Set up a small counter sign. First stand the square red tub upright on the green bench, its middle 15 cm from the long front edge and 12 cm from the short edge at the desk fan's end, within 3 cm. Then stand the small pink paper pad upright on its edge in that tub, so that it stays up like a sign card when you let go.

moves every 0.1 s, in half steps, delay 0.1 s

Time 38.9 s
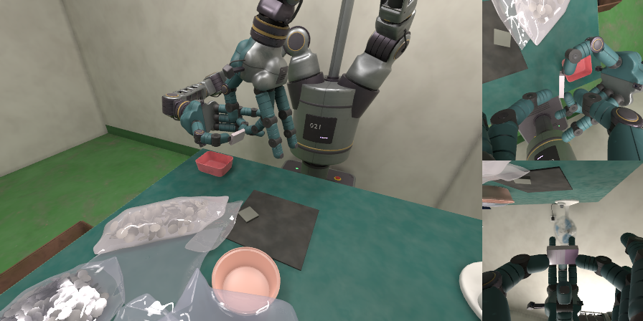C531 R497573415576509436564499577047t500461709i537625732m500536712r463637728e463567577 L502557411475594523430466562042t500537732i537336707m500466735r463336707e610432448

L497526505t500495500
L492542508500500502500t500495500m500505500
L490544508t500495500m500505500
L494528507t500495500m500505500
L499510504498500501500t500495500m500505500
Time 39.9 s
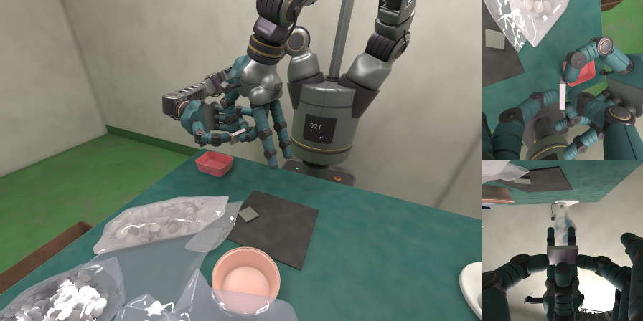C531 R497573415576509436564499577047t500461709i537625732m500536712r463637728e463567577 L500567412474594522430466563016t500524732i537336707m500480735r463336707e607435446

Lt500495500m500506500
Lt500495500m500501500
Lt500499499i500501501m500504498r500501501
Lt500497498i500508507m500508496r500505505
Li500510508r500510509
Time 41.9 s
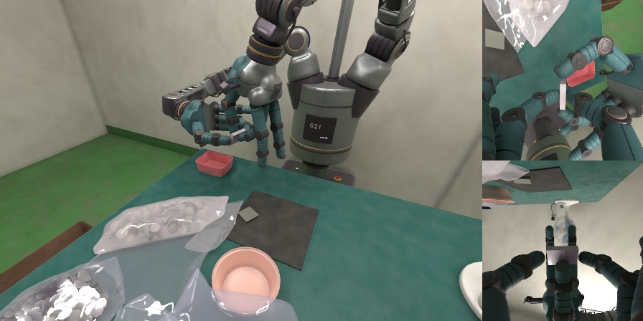C531 R497573415576509436564499577064t500451723i537657712m500543725r463659711e463567577 L499567412474594522430466563007t500520732i537369729m500484735r463354721e607436446

R497496505t500502499i500506495
R484492517i500503497
R466488531r500502498
R450486543e502500517
R441486549503500503500e502500517
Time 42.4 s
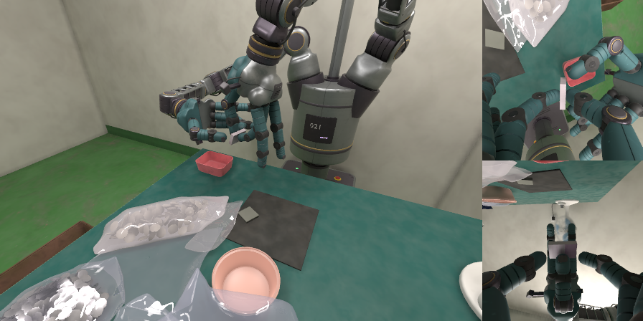C531 R492572419576509436565499576062t500453722i537663707m500544724r463663708e463566580 L500567412474594522430466563007t500520732i537369729m500484735r463354721e607436446

R428486552510500511500e496488516
R419484552516502518500r500503497e481452518 L499500506498498500500
R415484551521502524500 L486508515497496495500
R413482551522504526500 L470518530494492490500
R412486549524504528500r500504496 L457528541491488486500
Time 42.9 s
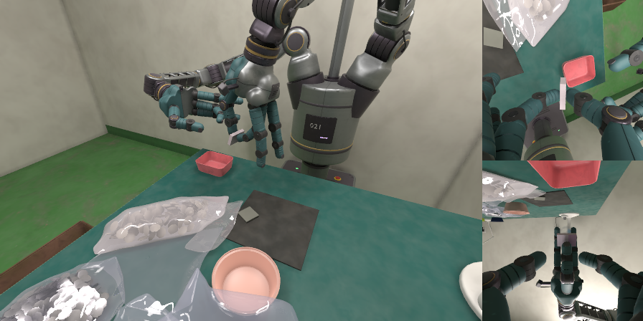C531 R471569433572526436566499575062t500453722i537664706m500544724r463661709e460557587 L497569414476595521428468562007t500520732i537368729m500484735r463354721e605436447

R412486549526504529500 L449536549488484483500
R414484547526504529500e479398503 L439542555484482482500
R419486546524504528500e484412498 L434546560482480479500
R428488540521504526500 L432548562482480479500
R438490534520504521500 L439556557484482482500
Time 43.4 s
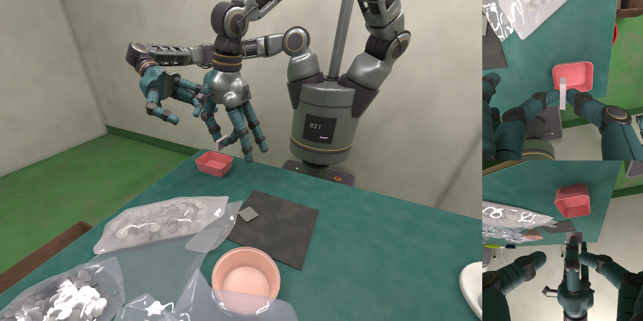C531 R447568446560555442569500572062t500453722i537664706m500544724r463661710e454531591 L483580427490599508415487551007t500520732i537368728m500484735r463354721e583441463

R453490526517502516500 L454568544487488486500
R469490517511502513500 L473576526489492493500
R488494507 L489574510494496499500
L499562504
L502544499
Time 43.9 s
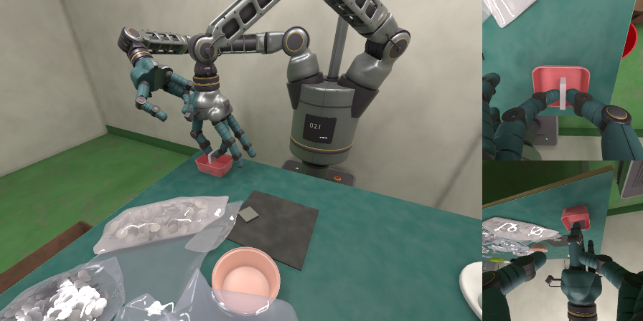C531 R437567451553566447571500571062t500453722i537664706m500544724r463661710e453518590 L474601435501600500410501544007t500520732i537368729m500484735r463354722e562459476

L504530499
R503496503 L504522501
L503516503
hold
R502496500
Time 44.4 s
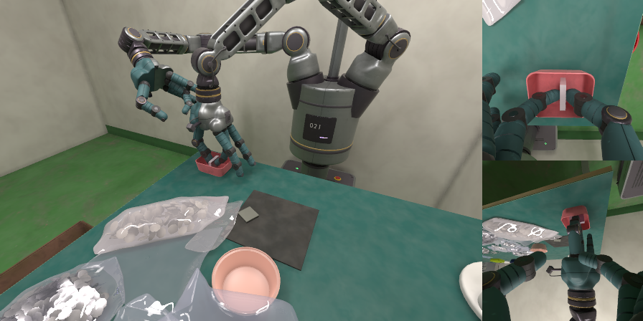C531 R438567452553567447571500571062t500453722i537664706m500544724r463661710e453518591 L473606435499600500410500544007t500519732i537368729m500484734r463354722e561461475

hold
hold
L504502501
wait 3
Lt500497499m500504499
Lt500499500m500501500
Lt500501500m500499500
L504500501t500502500m500499500
Lt500503500m500498500
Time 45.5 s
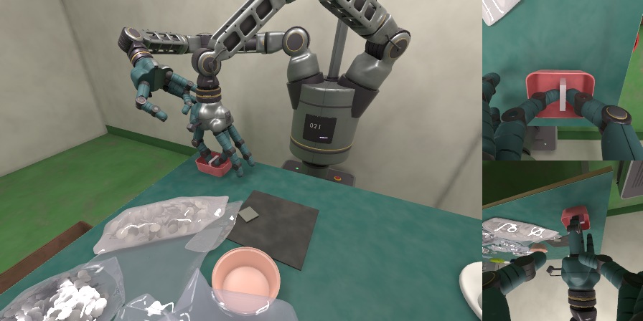C531 R437567451553567447571500571062t500453722i537664706m500544724r463661710e453518590 L474607435499600500410499544009t500520732i537368729m500483735r463354722e561461475

Lt500503500m500498500
Lt500505500i500489494m500495500r500494496
Lt500503500i500481489r500490492
Lt500502500i500479487r500487489
Li500482487m500498500r500488490
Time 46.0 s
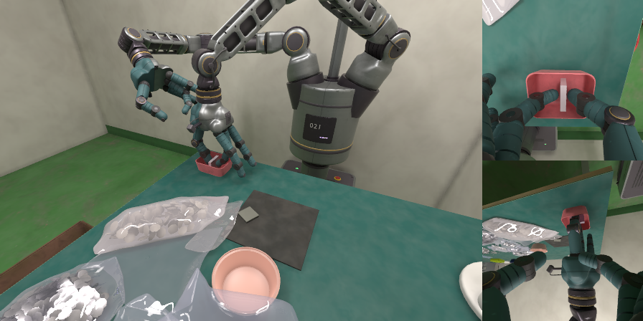C531 R437567451553567447571500571062t500453722i537664706m500544724r463661710e453518590 L474607435499600500410500544019t500525732i537354721m500478735r463349718e561461475

L502490500i500487490r500488490
L502478500i500491493r500489490
L502462500i500495496r500494494
L502452500i500498498r500496497
L504442501r500494495e511484497
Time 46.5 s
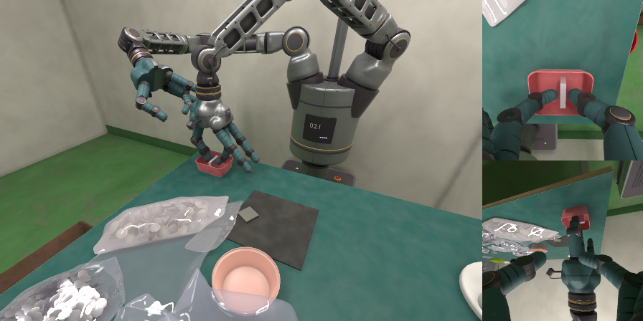C531 R437567451553566447571500571062t500453722i537664706m500544724r463661710e453518590 L474602435499600500410499544021t500526732i537336707m500477735r463340711e562457476

L507428498r500496496
L518416492i500497497r500499499
L537412484i500496496
L553416476
L558424473i500495495
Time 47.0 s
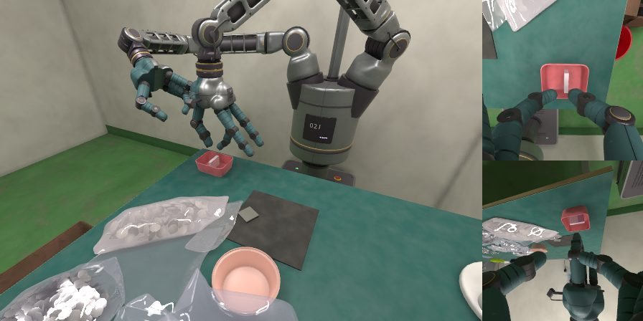C531 R437567451553566447571500571062t500453722i537664706m500544724r463661710e453518590 L477585433499600499410499544021t500526732i537339710m500477735r463336706e569447476

L551434475
L542448479
L530464485
L516480494
hold
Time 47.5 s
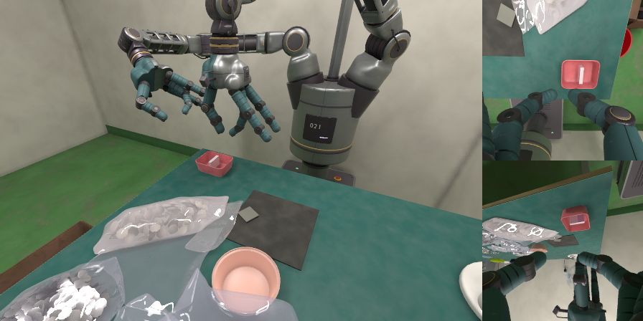C531 R437567452553566447571500571062t500453722i537664706m500544724r463661710e453518590 L489569427498600500410499544021t500526732i537339710m500477735r463336706e581435475

R501496502
hold
L504498501
R504496501
L504498501
L504498501
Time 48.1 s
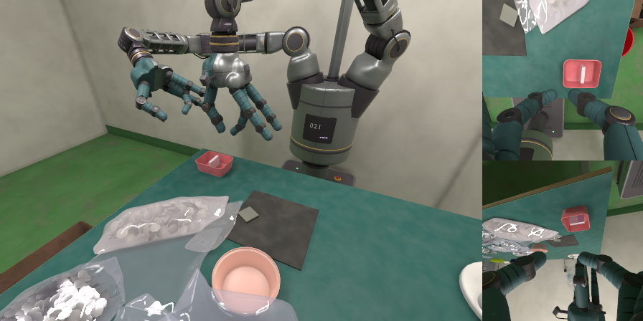C531 R437567452553567447571500571062t500453722i537664706m500544724r463661710e453518591 L489569427499600500410499544021t500526732i537339710m500477735r463336706e580436475

hold
hold
hold
hold
hold
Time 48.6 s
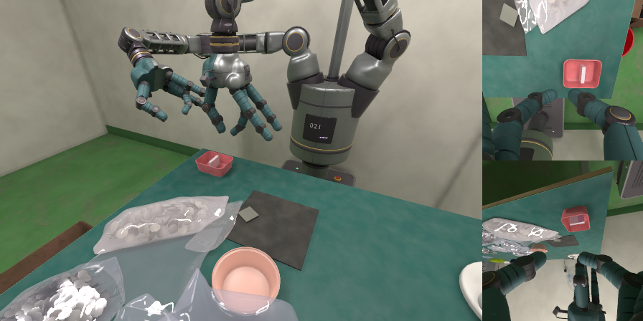C531 R437567452553567447571500571062t500453722i537664706m500544724r463661710e453518591 L489570427499600500410500544021t500526732i537339710m500477735r463336706e580436475

hold
hold
hold
hold
hold
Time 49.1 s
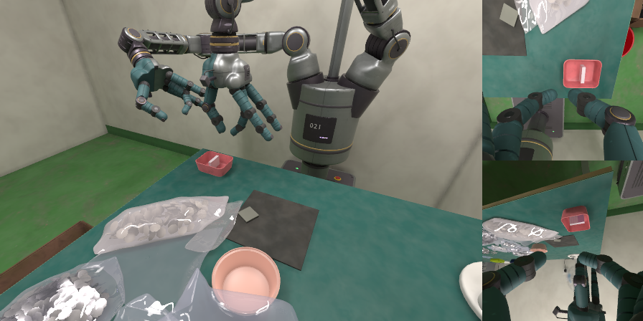C531 R437567452553567447571500571062t500453722i537664706m500544724r463661710e453518591 L489570427499600500410500544021t500526732i537339710m500477735r463336706e580436475

done
